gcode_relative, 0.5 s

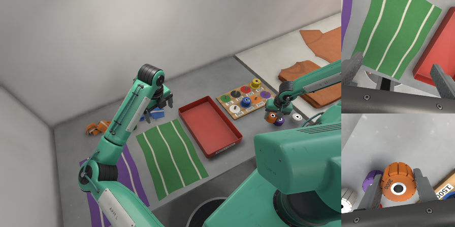R 282 -520 88, 0 0 -100, 82 57 0, 49. L 568 -14 317, 0 0 -100, 0 -100 0, 110. Base. Camera 132 205 957, 50 -32 -80, -63 -77 -9

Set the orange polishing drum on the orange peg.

T1 G91 G1 X81.0 Y-57.9 Z5.0 A0.0 B0.0 C0.0 S33.0
T2 G91 G1 X0.5 Y-1.0 Z-0.3
